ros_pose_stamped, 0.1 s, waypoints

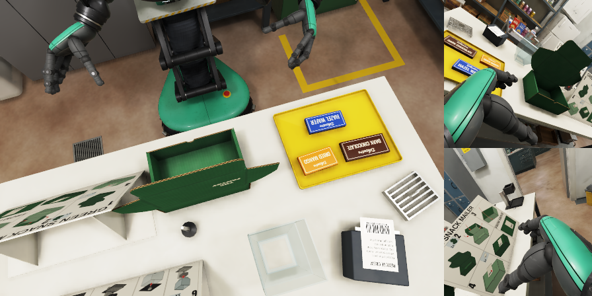R 443 -282 1117, 85 -13 -51, -15 -99 0, 96, tips 15 -12 123, 21 106 124, 4 106 125, -13 107 122, -28 104 102. L 432 230 1031, 23 -93 -28, -96 -26 7, 96, tips 15 12 123, 21 -106 124, 4 -106 125, -13 -107 122, -28 -104 102. Base. Camera 882 -9 1635, -34 2 -94, 27 96 -8
right_pose: {position: {x: 0.4434, y: -0.2823, z: 1.1166}, orientation: {x: 0.867, y: -0.067, z: 0.493, w: 0.037}}
right_gripper: {position: 0.0960}
right_thumb: {thumb_x: 0.0149, thumb_y: -0.0120, thumb_z: 0.1231}
right_index: {index_x: 0.0211, index_y: 0.1056, index_z: 0.1242}
right_middle: {middle_x: 0.0039, middle_y: 0.1063, middle_z: 0.1253}
right_ring: {ring_x: -0.0126, ring_y: 0.1067, ring_z: 0.1216}
right_little: {little_x: -0.0281, little_y: 0.1044, little_z: 0.1022}
left_pose: {position: {x: 0.4316, y: 0.2305, z: 1.0312}, orientation: {x: 0.648, y: -0.471, z: 0.459, w: 0.384}}
left_gripper: {position: 0.0960}
left_thumb: {thumb_x: 0.0150, thumb_y: 0.0120, thumb_z: 0.1231}
left_index: {index_x: 0.0211, index_y: -0.1056, index_z: 0.1242}
left_middle: {middle_x: 0.0040, middle_y: -0.1062, middle_z: 0.1253}
left_ring: {ring_x: -0.0126, ring_y: -0.1069, ring_z: 0.1215}
left_little: {little_x: -0.0281, little_y: -0.1044, little_z: 0.1022}
base: {forward: 0.0000, left: 0.0000, turn_left: 0.000}

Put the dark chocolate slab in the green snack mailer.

right_pose: {position: {x: 0.4446, y: -0.2819, z: 1.1161}, orientation: {x: 0.867, y: -0.067, z: 0.492, w: 0.038}}
left_pose: {position: {x: 0.4326, y: 0.2308, z: 1.0306}, orientation: {x: 0.649, y: -0.470, z: 0.459, w: 0.384}}
base: {forward: -0.0037, left: 0.0852, turn_left: -0.182}
